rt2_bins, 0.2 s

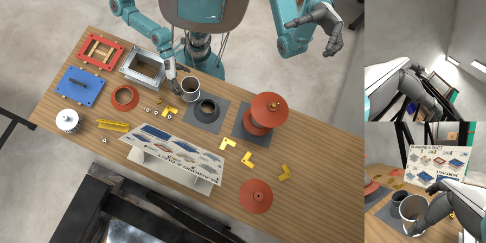R 396 -22 144, 9 64 -76, 99 -14 0, 96, tips 15 -12 123, 21 105 124, 4 106 125. L 473 289 687, 73 -67 13, -63 -73 -25, 96, tips 15 12 123, 21 -106 124, 4 -106 125. Base. Camera 899 43 1251, -27 -4 -96, -16 99 1

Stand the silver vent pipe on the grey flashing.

0 130 138 114 133 125 130 0 128 128 128 128 128 128 128 128 128 128 128 128 128 128 128 0 128 128 128 128 128 128 128 128 128 128 128 128
